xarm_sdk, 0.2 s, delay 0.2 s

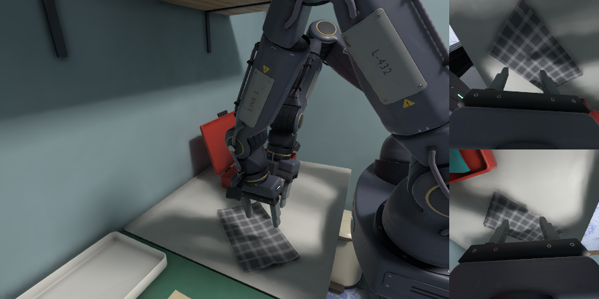R 384 56 72, 10 19 -98, -99 15 -7, 66. L 371 147 73, -10 -20 -98, 99 -15 -7, 66. Base. Camera 190 631 451, 47 -81 -36, -87 -49 -4
right.set_servo_cartesian([384.0, 56.3, 72.3, -176.1, 11.9, -98.0])
right.set_gripper_position(510)
left.set_servo_cartesian([371.4, 147.5, 72.9, -176.1, 12.2, 82.2])
left.set_gripper_position(511)
base.move(0.0, 0.0, 0.0)

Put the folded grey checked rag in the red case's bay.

right.set_servo_cartesian([377.2, 75.6, 71.4, -177.0, 16.2, -116.0])
left.set_servo_cartesian([402.8, 153.1, 71.8, -177.4, 16.5, 64.2])
base.move(0.0, -0.1, 0.0)
